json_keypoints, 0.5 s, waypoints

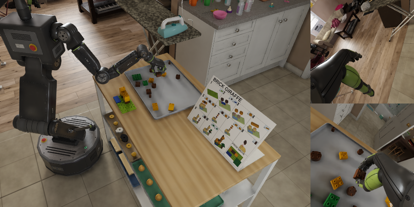R 170 -731 97, -1 -1 -100, 52 -85 0, 26, tips 15 26 124, 23 67 125, 6 67 125, -10 40 60, -21 40 54. L 444 258 335, 0 0 -100, -100 0 0, 96, tips 15 12 123, 21 -106 124, 4 -106 125, -13 -107 122, -28 -104 102. Base. Camera -1135 -978 1070, 71 15 -69, 20 -98 0
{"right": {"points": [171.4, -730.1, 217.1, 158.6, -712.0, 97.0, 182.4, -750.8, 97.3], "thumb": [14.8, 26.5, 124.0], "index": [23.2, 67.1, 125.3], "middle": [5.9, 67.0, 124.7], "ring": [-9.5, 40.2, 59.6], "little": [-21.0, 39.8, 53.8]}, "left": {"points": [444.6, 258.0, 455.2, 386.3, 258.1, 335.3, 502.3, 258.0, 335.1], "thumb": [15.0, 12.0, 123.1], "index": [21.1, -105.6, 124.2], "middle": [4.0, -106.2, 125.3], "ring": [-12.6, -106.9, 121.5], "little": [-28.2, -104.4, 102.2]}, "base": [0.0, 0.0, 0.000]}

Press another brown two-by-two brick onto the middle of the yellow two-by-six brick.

{"right": {"points": [52.7, -628.6, 256.1, 43.9, -616.7, 136.0, 62.2, -641.4, 136.2], "thumb": [17.9, 55.9, 113.4], "index": [21.4, 50.6, 120.3], "middle": [5.3, 51.7, 118.6], "ring": [-10.5, 42.0, 56.0], "little": [-21.1, 41.0, 51.6]}, "left": {"points": [443.7, 258.5, 455.3, 385.5, 258.4, 335.4, 501.5, 258.4, 335.2]}, "base": [0.0, 0.1, 0.000]}
